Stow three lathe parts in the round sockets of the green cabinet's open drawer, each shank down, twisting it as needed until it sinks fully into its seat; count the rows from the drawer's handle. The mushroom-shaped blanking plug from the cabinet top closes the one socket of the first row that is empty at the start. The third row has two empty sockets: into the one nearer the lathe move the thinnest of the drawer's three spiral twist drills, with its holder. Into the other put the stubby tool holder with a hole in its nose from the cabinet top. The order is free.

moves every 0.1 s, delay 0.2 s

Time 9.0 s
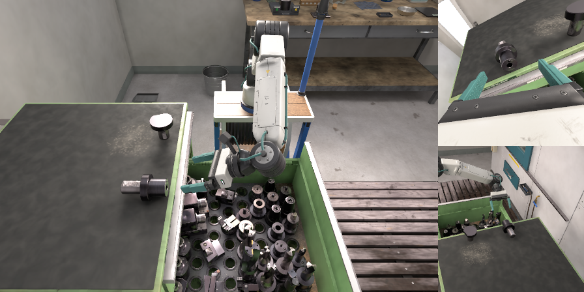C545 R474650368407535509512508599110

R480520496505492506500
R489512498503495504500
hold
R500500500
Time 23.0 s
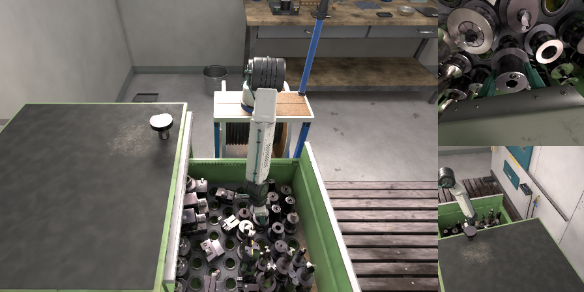C545 R549770406522597499506499600055

R500496501500502500500
R500495500500497500500
R499494499500492500500
R500493499500488500500
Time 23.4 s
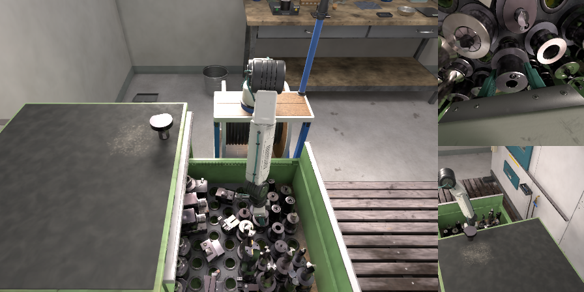C545 R549772406522598499509499600055

R502493501500486500500
R501494503
R499494504500504499500
R497494502500512499500
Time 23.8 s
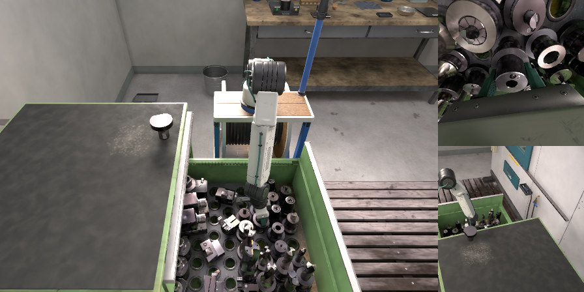C545 R549772406521598502492499600055

R496493500501514499500
R498495499501508500500
R500497500500496500500
R501497500500491500500
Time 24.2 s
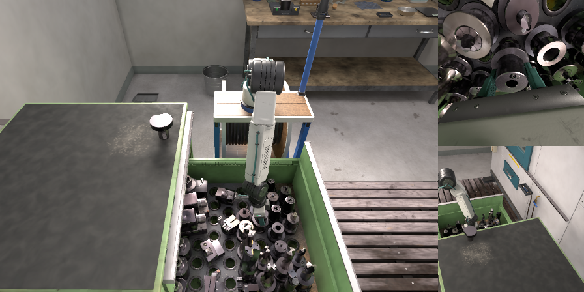C545 R548772406523597499508499600055

R500495500
hold
hold
hold
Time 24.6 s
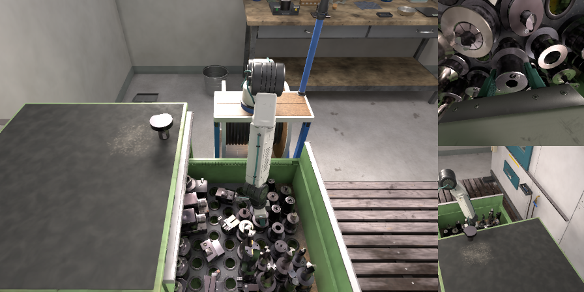C545 R549773406522597501500499600055

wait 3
R499494500
hold
hold
R500493500
R500494500
R500498500
R499504500500499501500
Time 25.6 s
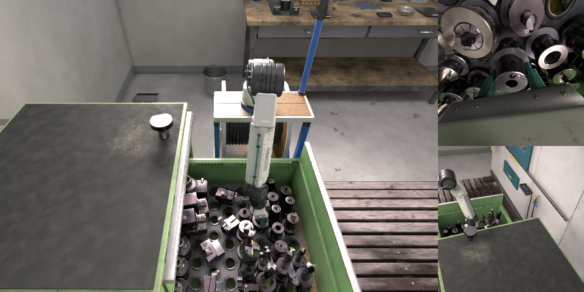C545 R549773406522597501500499600055

R499508501500497501500
R500510501500496500500
R500507501500495499500
R499503501500494500500
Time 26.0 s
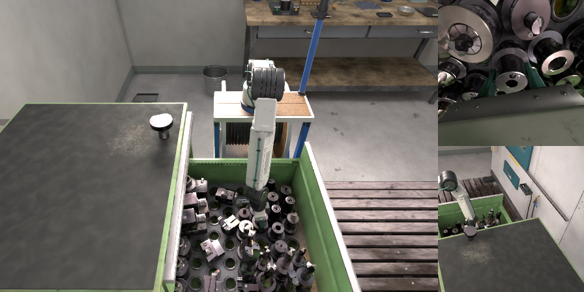C545 R549779406522598501497500600055

R499499500500494500500
R500499500500494500500
R499501501
R499503500500499500500
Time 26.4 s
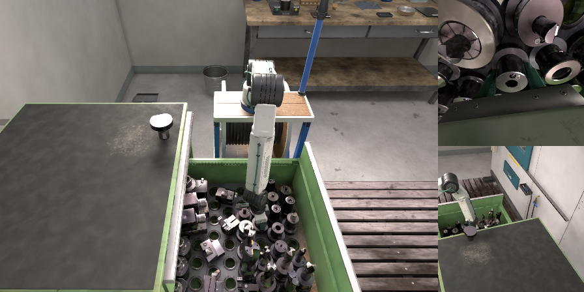C545 R549783406521598503487499599055

R499502500
R500500500
R500498501
R499497500
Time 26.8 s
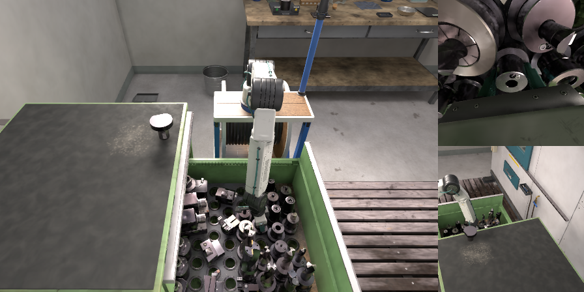C545 R549787406521598504487499599055

hold
hold
hold
R501503501501500500510
R501504501501500500508
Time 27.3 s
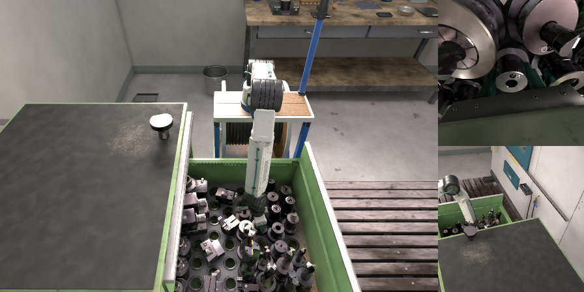C545 R549787406522598503486500599055

R500503501
hold
R501502501
R501498501
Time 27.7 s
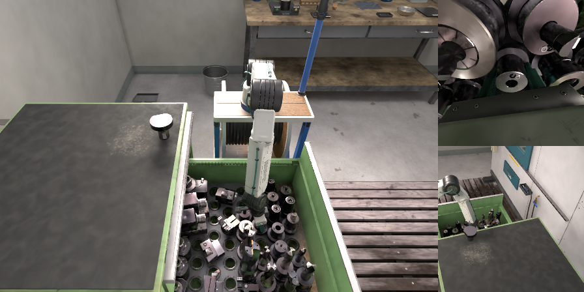C545 R549787406522598503486500599065

R500488501
R500477501
R500465500
R502457499
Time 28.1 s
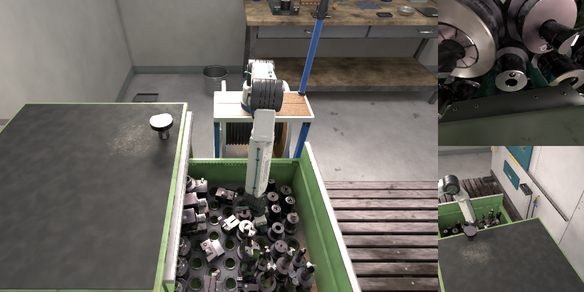C545 R549784406522598504486499599063

R509456496501501502500
R517459491501503504500
R528466486500504507500
R537474481499505509500
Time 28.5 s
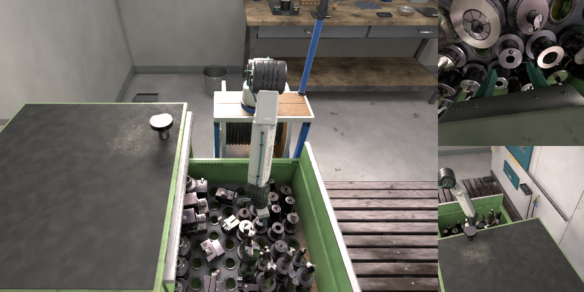C545 R552766405520598504488499599063

R541479477499506509500
R539481474499506508500
R535485467500505507500
R530489460500504505500
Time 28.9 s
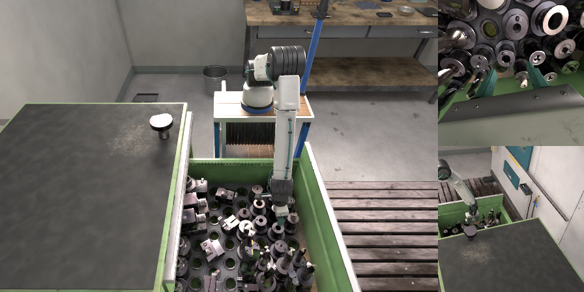C545 R568754396507600501496499600063

R523494455500502503500
R517498452
R512506455
R509514461
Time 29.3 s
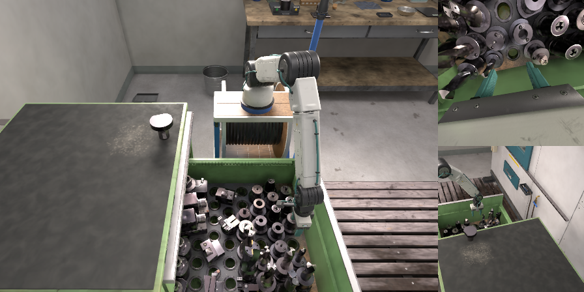C545 R580750378500600501500499600063

R506525475
R503532489
R501536497
R500536500
